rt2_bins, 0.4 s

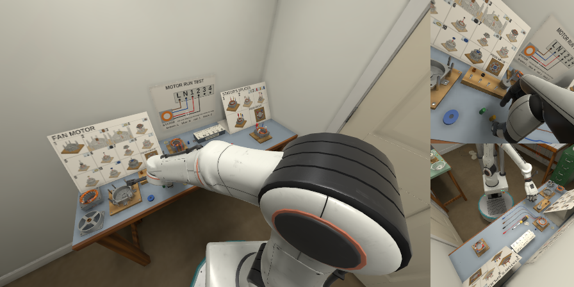R 444 369 51, 5 0 -100, 97 24 5, 26, tips 21 33 177, 22 100 178, 9 62 105, -14 58 94, -30 55 84. Base. Head -1 42. Camera 24 156 664, 74 -2 -67, -2 -100 0

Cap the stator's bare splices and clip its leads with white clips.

0 128 127 127 128 128 128 206 128 128 128 128 128 128 128 128 128 128 128 128 128 128 128 128 128 128 128 128
